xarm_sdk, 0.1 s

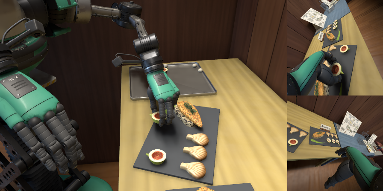R 466 -183 226, 0 0 -100, 100 0 0, 96, tips 15 -12 123, 21 106 124, 4 106 125, -13 107 122, -28 104 102. L 491 158 73, 0 0 -100, -85 53 0, 36, tips 15 -20 124, 24 -72 125, 6 -71 125, -10 -42 56, -22 -41 51. Base. Camera 773 -359 504, -47 72 -51, 85 52 -4
right.set_servo_cartesian([465.6, -182.6, 226.1, -180.0, 0.1, 89.9])
right.set_gripper_position(850)
right.move_thumb(15.0, -12.0, 123.1)
right.move_index(21.1, 105.6, 124.2)
right.move_middle(4.0, 106.3, 125.3)
right.move_ring(-12.5, 106.7, 121.6)
right.move_little(-28.1, 104.3, 102.2)
left.set_servo_cartesian([491.5, 158.3, 73.4, 179.9, -0.2, -122.0])
left.set_gripper_position(322)
left.move_thumb(15.3, -20.1, 124.4)
left.move_index(24.0, -71.5, 125.3)
left.move_middle(6.3, -71.3, 125.3)
left.move_ring(-10.1, -41.7, 56.3)
left.move_little(-21.8, -41.1, 51.4)
base.move(0.0, 0.0, 0.0)

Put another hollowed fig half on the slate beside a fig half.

right.set_servo_cartesian([465.5, -182.6, 226.0, -180.0, 0.0, 89.9])
left.set_servo_cartesian([518.6, 122.4, 61.8, 179.9, 0.5, -118.0])
left.set_gripper_position(189)
left.move_thumb(16.2, -31.8, 122.5)
left.move_index(23.5, -65.3, 124.2)
left.move_middle(6.2, -66.1, 123.2)
left.move_ring(-10.1, -42.6, 56.0)
left.move_little(-21.3, -40.9, 51.5)
